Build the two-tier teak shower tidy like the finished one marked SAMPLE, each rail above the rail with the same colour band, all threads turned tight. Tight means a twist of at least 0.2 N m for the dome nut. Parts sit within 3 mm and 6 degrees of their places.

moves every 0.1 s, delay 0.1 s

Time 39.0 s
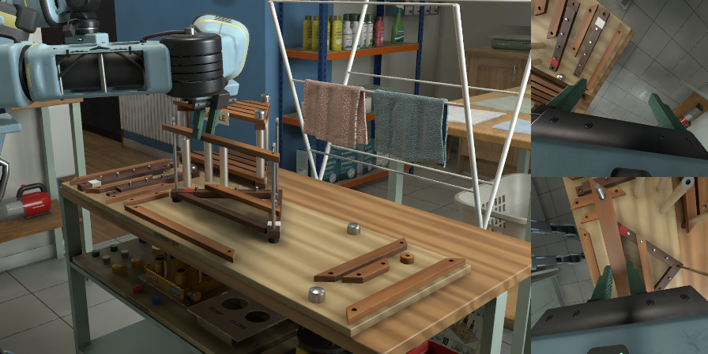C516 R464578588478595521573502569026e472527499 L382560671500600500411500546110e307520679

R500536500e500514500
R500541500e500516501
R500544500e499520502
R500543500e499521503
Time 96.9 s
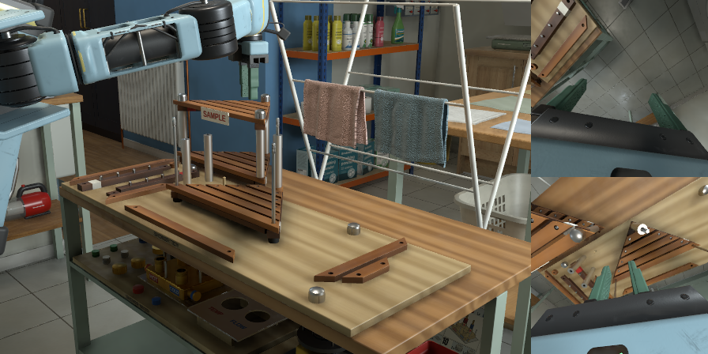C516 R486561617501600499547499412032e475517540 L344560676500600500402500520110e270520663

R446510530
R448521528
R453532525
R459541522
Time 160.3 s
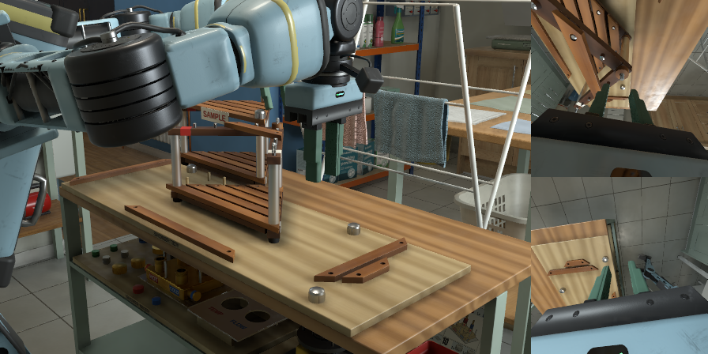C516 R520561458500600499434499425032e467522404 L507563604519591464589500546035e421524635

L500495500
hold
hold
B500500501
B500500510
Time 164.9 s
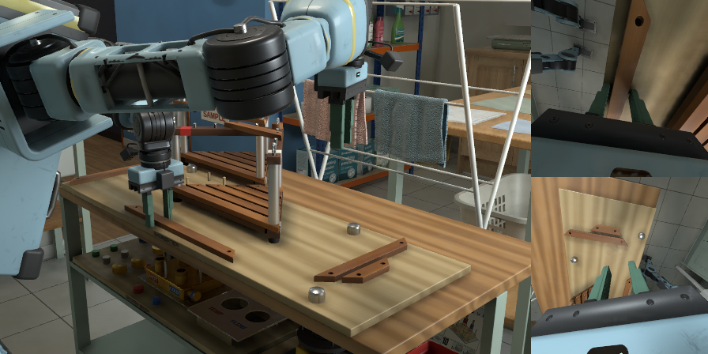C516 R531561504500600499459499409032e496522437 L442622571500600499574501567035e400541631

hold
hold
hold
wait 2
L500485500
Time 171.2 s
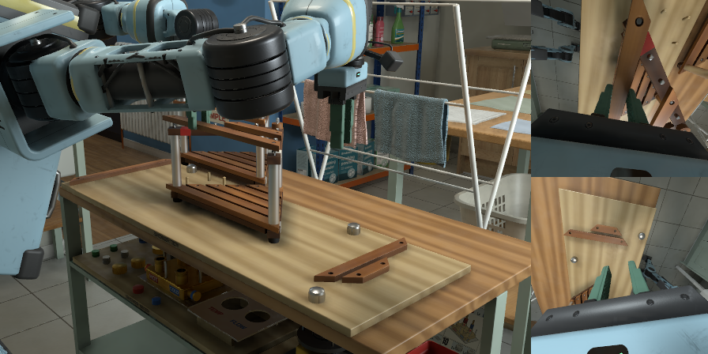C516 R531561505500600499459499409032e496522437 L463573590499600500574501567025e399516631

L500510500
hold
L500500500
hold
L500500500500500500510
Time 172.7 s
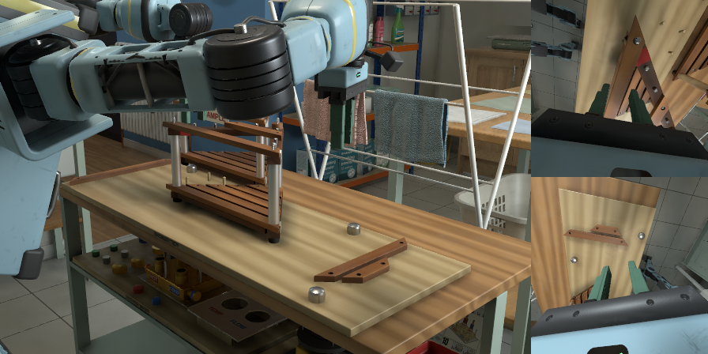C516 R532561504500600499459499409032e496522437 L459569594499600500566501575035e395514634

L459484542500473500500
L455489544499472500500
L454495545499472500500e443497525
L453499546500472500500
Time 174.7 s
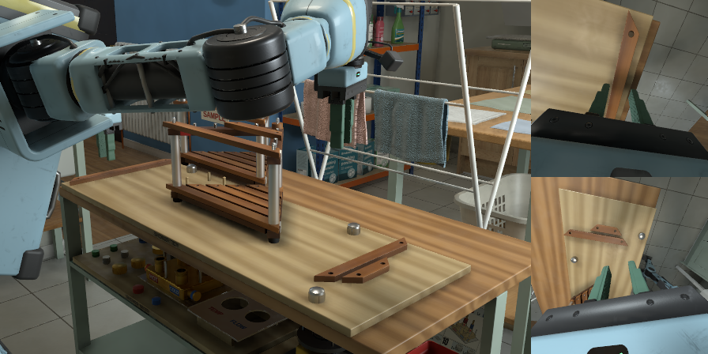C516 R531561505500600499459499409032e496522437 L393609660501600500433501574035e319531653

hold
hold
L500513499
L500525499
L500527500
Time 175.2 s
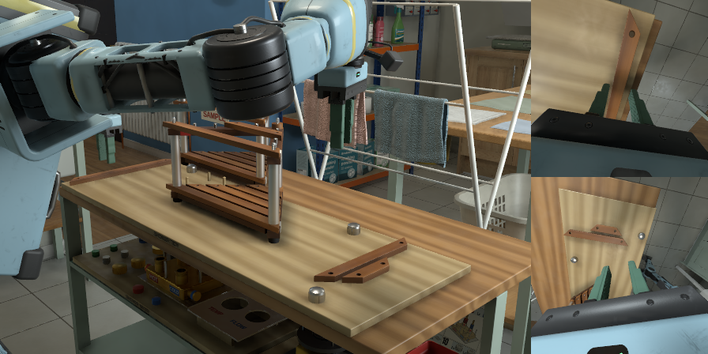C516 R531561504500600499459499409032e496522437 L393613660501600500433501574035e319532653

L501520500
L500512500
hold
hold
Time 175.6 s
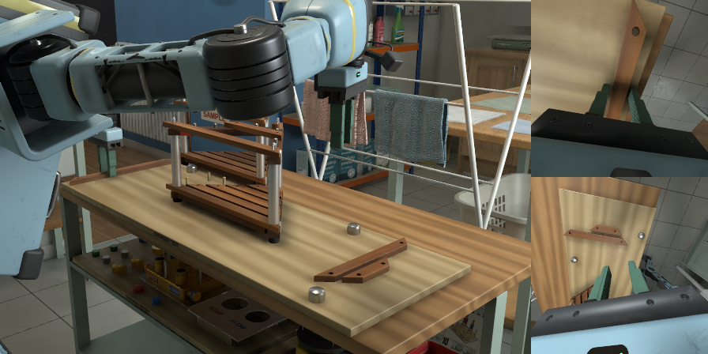C516 R531561505500600499459499409032e496522437 L393621660501600500433501574035e322535654

L500499499500500500465
hold
L500500500
hold
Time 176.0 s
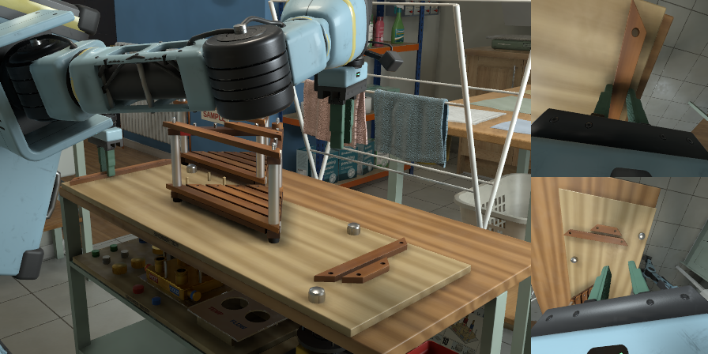C516 R531561505500600499459499409032e496522437 L393620660501600500433501574025e321535654

hold
hold
L500485500
L500471500e494488499
L501467500
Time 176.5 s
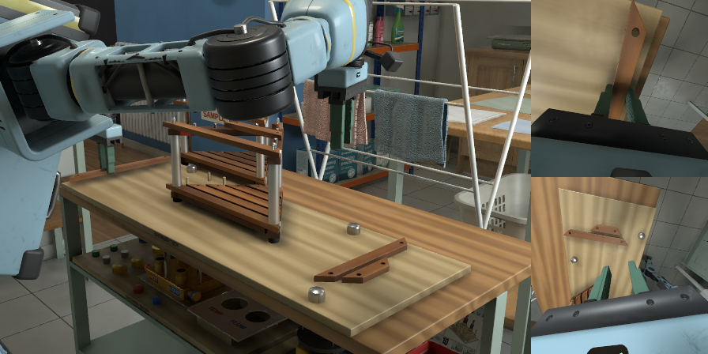C516 R531561505500600499459499409032e496522437 L393616660501600500432501574025e321535653

L500473500
L500484501
hold
L500500500
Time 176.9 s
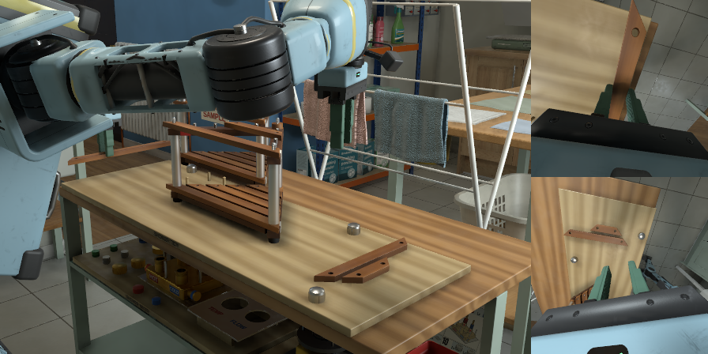C516 R531561504500600499459499409032e496522437 L393607660501600500433501574025e318531653

hold
L501498499
L505489496500503500500
L509477492500506500500
L515463488500509500500
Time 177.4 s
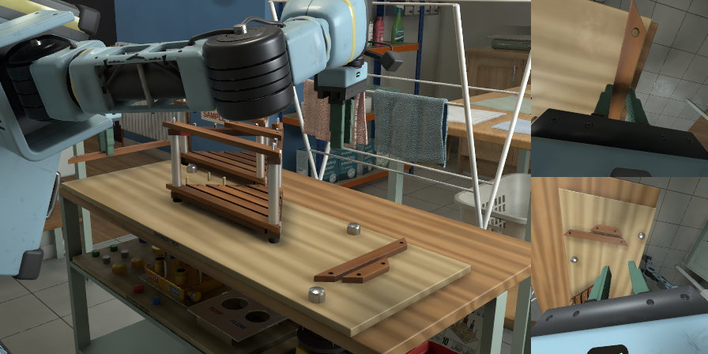C516 R531561505500600499459499409032e496522437 L393605659501600500434501575025e319530653

L520452484500512500500
L525449479500514500500e521479503
L530451475500516500500
L535455471500520500500
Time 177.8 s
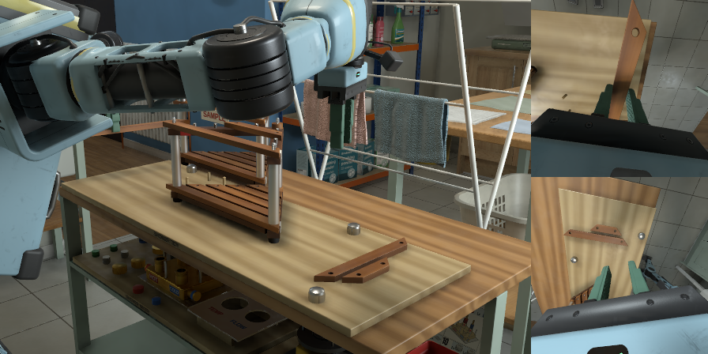C516 R531561504500600499459499409032e496522437 L402586652501600500448501585025e324524654

L539462467499522501500
L543470464500523500500e549482499
L546478461500524500500e554482495
L548488460500525500500e555488492
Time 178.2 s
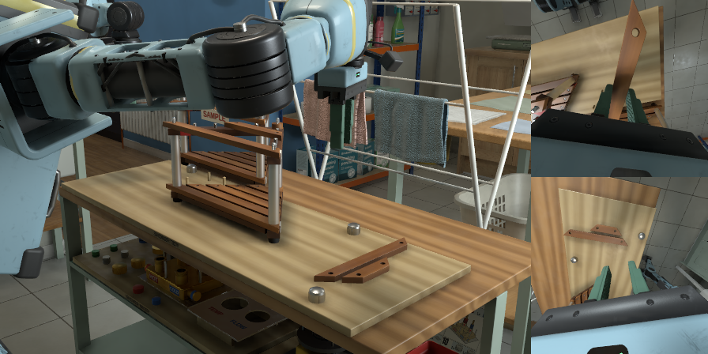C516 R531561505500600499459499409032e496522437 L418569638500600499478501598025e343515655

L549493460500525499500e556494488
L549498459500525499500e555496484
L549499459500525499500e556497479
L549501459500525499500e554500475
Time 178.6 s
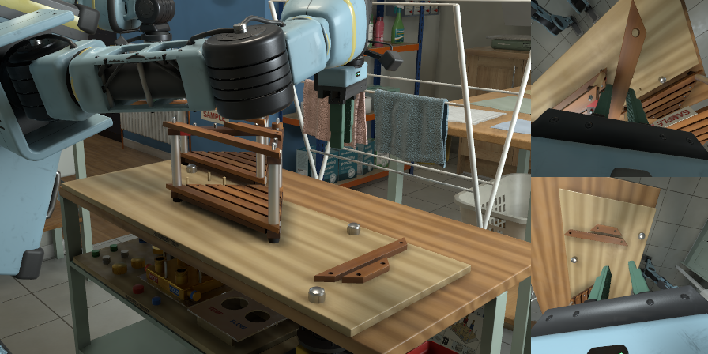C516 R531561505500600499459499409032e496522437 L440565620500600499517501599025e368511649

L549500459500526499500e552502471
L548500460500526499500e550503467
L545501462500526500500e547505464
L537501469500522499500e537504468
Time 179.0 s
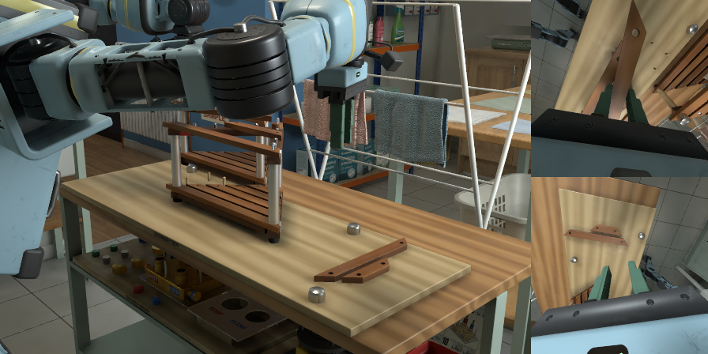C516 R531561504500600499459499409032e496522437 L461565602500600499553501585025e392512636

L528503477500517499500e525504475
L516509489500509499500
L506513496500503499500
L501511500
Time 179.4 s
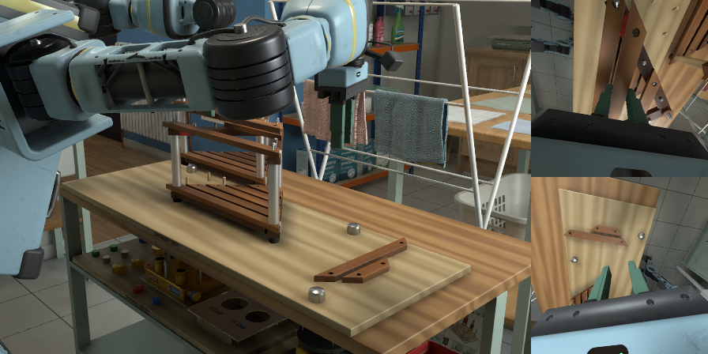C516 R532561504500600499459499409032e496522437 L474567591500600499573501568025e404514625

hold
L500500500500500500500
hold
hold
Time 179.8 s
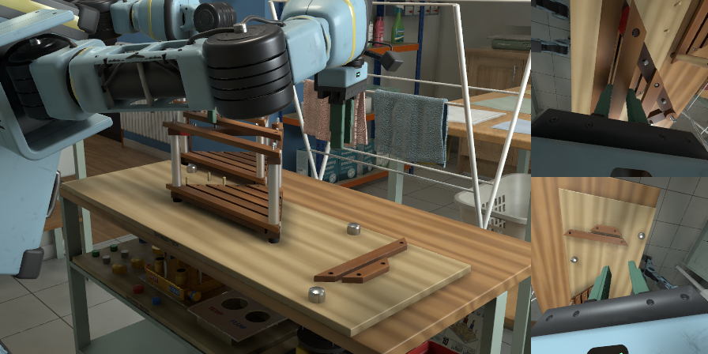C516 R531561505500600499459499409032e496522437 L474570591501600499574501568025e404516625

hold
L499504500
L499508499499501500500
L499510499
L500508500
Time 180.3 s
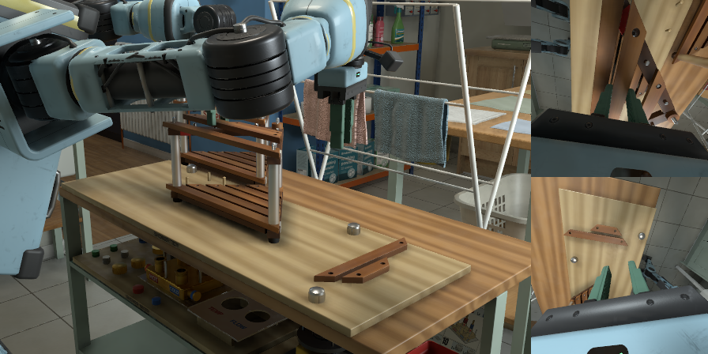C516 R531561504500600499459499409032e496522437 L474571591500600498574501567025e404517626

hold
hold
L500500500
hold
L500500500501500500510
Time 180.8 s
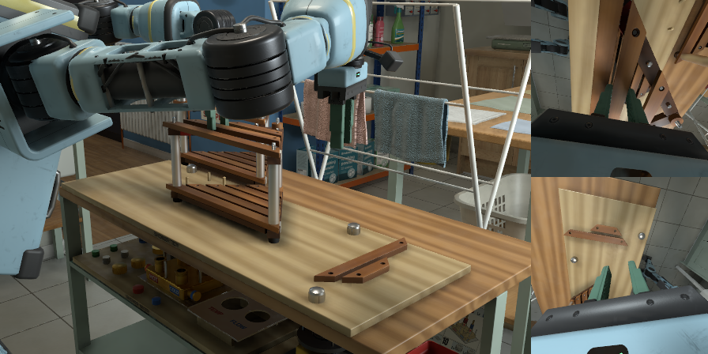C516 R531561504500600499459499409032e496522437 L474573591501600498574501567025e404518626

hold
hold
L500500500
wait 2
L501500501
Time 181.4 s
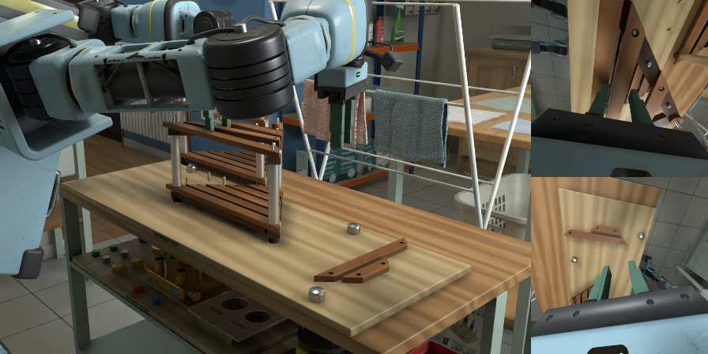C516 R531561504500600499459499409032e496522437 L474573591501600498574501567035e404518626

L502500502
L502501502
hold
L501500501
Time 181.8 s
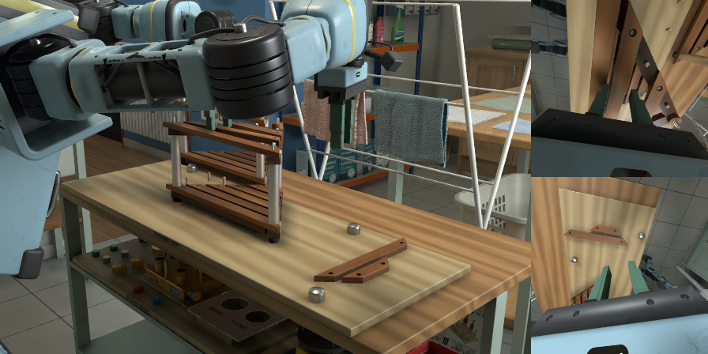C516 R531561504500600499459499409032e496522437 L474573592501600498574501567035e404518626

hold
hold
L500500501
hold
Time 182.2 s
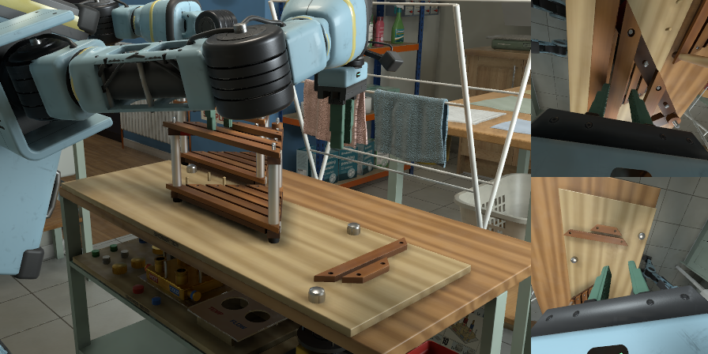C516 R531561504500600499459499409032e496522437 L475573592501600498574501567035e404518626

hold
hold
R505509505500493500505 L496494504500499500500
R511521511500485500500 L490489508500497500500
R518533517500476500500 L479486516500494500500e480489519
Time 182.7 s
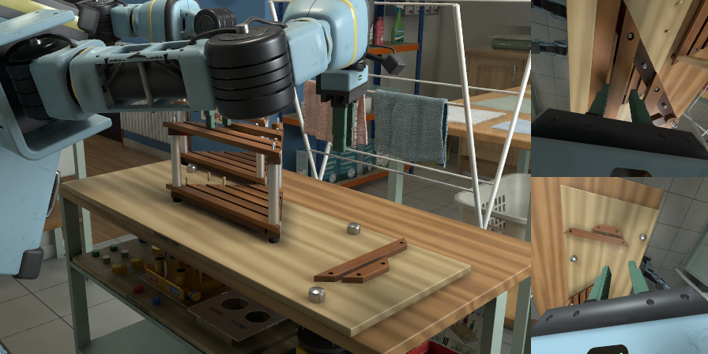C516 R533564506500600499466499406037e497522438 L473572593501600498574501568035e404518626

R523540522500470500500 L468487525500492500500e470488527
R525545525500466500500 L457487533500491500500e459490533
R527548526501464499500 L450487537499489501500e450492535
R527550526501463499500 L447490539499489501500e446497533
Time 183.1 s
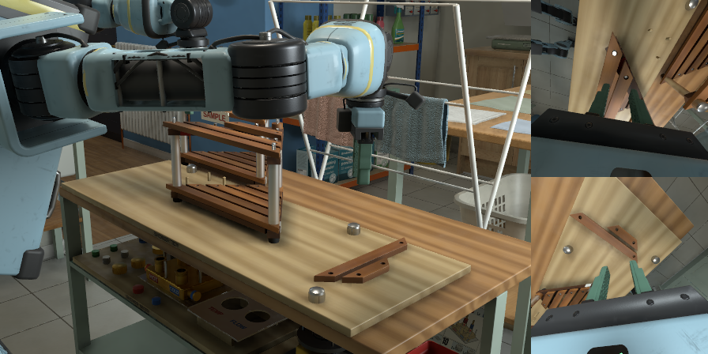C516 R543582516499600499512499401037e502526448 L458566605501600499565500576035e391513637

R527550525500463499500 L446494540500489501500e443499529
R524542523500467499500 L447494539500489501500e442499523
R520537519501473499500 L446495540500489501500e440502519
R513527513501483499500 L447495540500489501500e440504514
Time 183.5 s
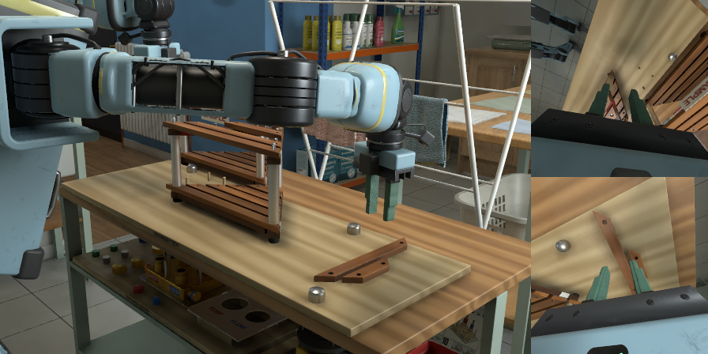C516 R553602526499600499559500420037e506533465 L435563622501600499551501586035e366512650

R507520506500492499500 L446496540500489501500e440505509
R503509502501497499500 L447495539500489500500e439507504
L446497539500489501500e441510500
L450497537500489501500e447510496
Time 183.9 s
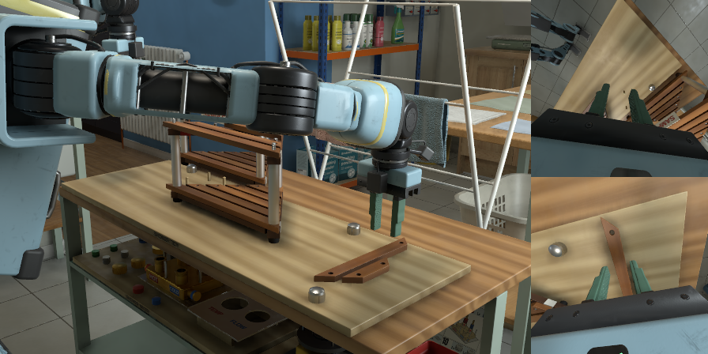C516 R556609529499600499569500427037e507537472 L411561639502600499535501593035e339515655

L455500534500490501500e454511494
L465499526500492500500e466508493
L477500517500495501500
R501498501500500500500 L489499509501497501500
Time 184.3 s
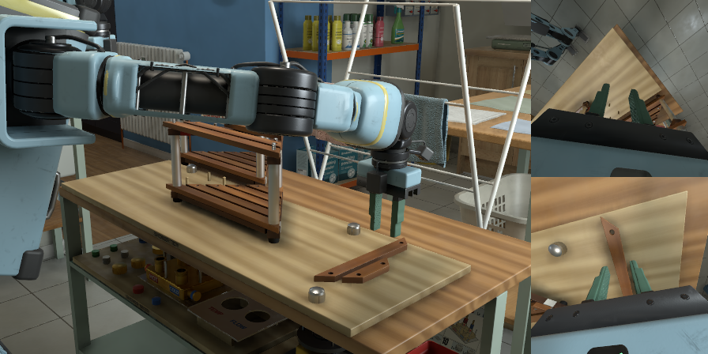C516 R556609529499600500569500427037e507538471 L394560652502600498523501597035e318519652

R500502500
L501500500500500500500
hold
R500502500
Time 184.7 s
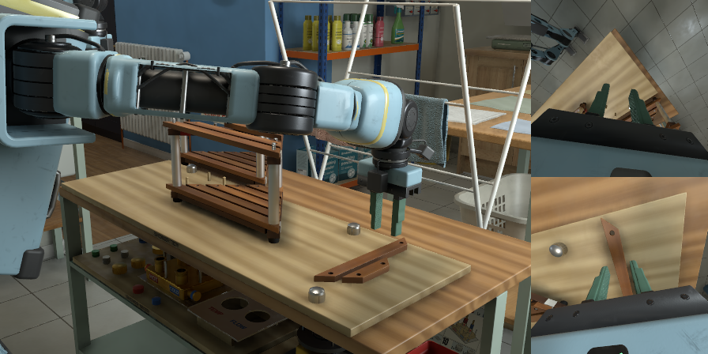C516 R556609529499600499569500427037e507537472 L392561654501600499521501598035e316520651

R499513500499501500500
R499525501
R499528501
R500522501
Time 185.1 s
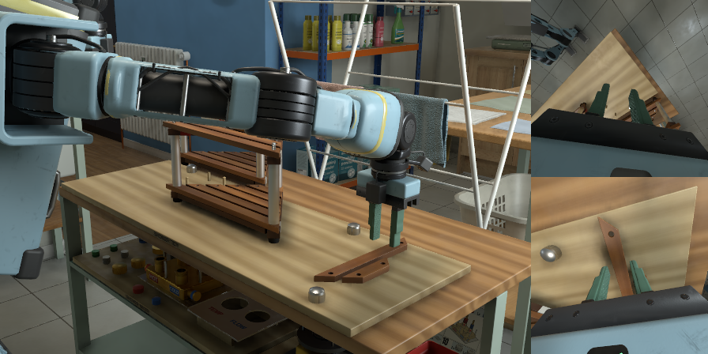C516 R556616529499600499568500427037e506540474 L392561654501600499521501598035e316520651

R500512500
hold
hold
R500500500500500500464
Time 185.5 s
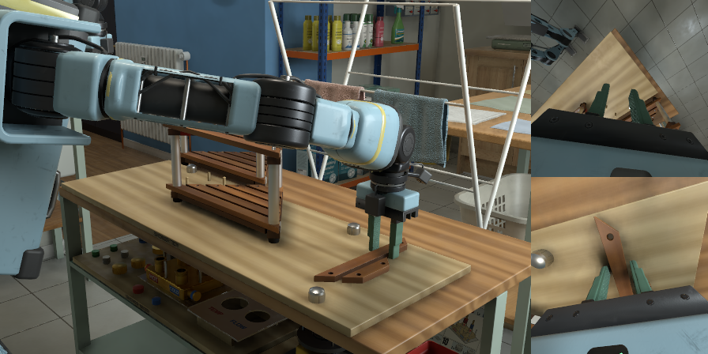C516 R556621529499600499568500427037e506543475 L392560654501600499521501598035e316520651

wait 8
R500500501
hold
hold
hold
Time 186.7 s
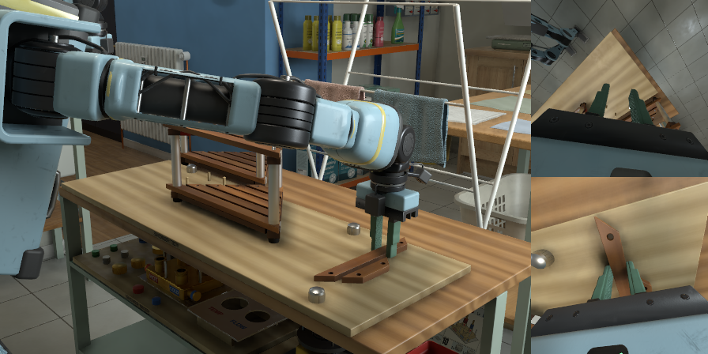C516 R556621530499600499568500427025e506543475 L392561654501600499521501598035e316520651

R500485500
R500471500
R500467499
R499473499
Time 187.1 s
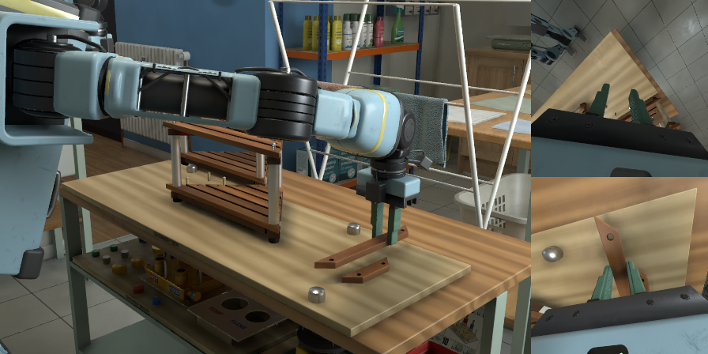C516 R556613530499600499568500427025e506540473 L392560654501600499521501598035e316520651

R500484500
R500495500
hold
hold
R500487500500498500500
